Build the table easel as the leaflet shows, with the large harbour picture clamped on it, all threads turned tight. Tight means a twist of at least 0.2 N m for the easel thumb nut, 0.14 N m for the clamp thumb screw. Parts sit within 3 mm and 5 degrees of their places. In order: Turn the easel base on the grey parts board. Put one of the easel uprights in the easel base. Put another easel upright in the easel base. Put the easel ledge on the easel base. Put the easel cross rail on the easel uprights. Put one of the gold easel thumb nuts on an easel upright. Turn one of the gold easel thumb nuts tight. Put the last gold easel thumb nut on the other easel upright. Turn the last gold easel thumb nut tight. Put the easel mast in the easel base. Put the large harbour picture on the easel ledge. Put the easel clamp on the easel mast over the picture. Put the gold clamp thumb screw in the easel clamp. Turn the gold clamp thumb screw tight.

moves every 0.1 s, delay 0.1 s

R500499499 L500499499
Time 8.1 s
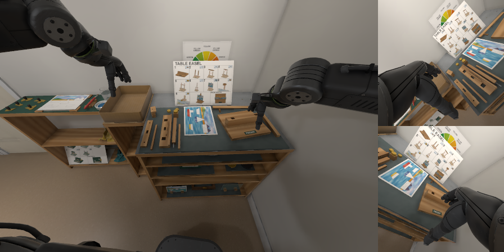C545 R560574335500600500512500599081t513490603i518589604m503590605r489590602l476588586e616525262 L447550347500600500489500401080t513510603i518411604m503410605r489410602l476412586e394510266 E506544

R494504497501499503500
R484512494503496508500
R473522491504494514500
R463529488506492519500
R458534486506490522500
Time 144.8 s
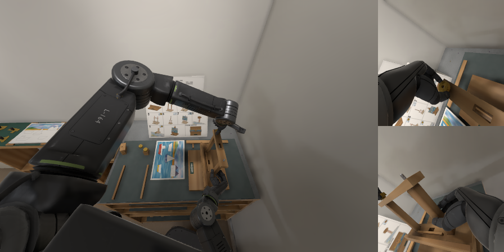C548 R534644311492523597598521503015t512523604i518550606m503551605r489550602l477546592e545629201 L538616350478598499449488415010t513476604i512445605m505463557r492466551l483467547e464543324 E517546

L499499499491542500500
L499499499490544499500m500500498r500500498l500500498
L500499499490544499500
L500499500490545499500
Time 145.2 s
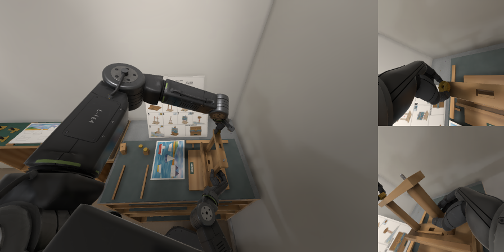C548 R534644311492523597598521503015t512523604i518550606m503551605r489550602l477546592e545629201 L538616350477597499421481442010t513476604i513444605m505463555r492467549l482467545e458546325 E517546

L500499500490545499500m500499498r499499499l500499499
L500499500490545499500e502524501
L500499499490544499500
L500499498490545499500
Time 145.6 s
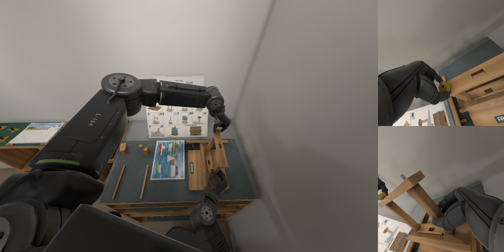C548 R534644311492523597598521503015t512523604i518550606m503551605r489550602l477546592e545629201 L538617350477597499403477493010t513476604i513444605m505462553r491466548l482466543e457553325 E517546

L500500498490543498500r500499499l500499499
L500499498492536498500
L500499498494526499500t502483495i503517495
L500499498t501494499i501506499l500501500
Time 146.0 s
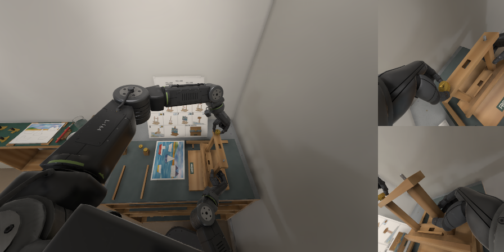C548 R534645311492523597598521503015t512523604i518550606m503551605r489550602l477546592e545629201 L538617350478598499407479531010t513476604i513444605m505462553r491465547l482465543e463560324 E517546

L500499498499504500500t500501500i500499500r500501501l500501501
L500500499504483501500t500501500e489492502
L499500499509463501500t500502500i500498500
L499499499512448501500t500502500i500498500
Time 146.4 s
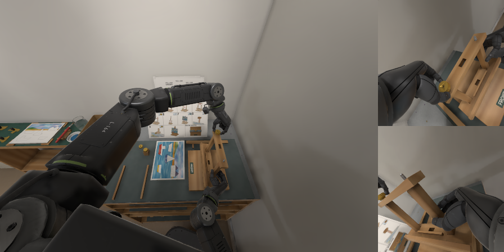C548 R534644311492523597598521503015t512523604i518550606m503551605r489550602l477546592e545629201 L538617350478597499407479531013t513478605i513442606m505462553r492466548l481466543e462558325 E517546

L499498498514441500500t500506500i500495500m500500501r500500501l501500501e480463501
L500498497514438499500i500495500m500501505r500500503l500500501
L500499497514437499500m500502506l501501504
L501499497515437498500i500499500m500501506r500499504
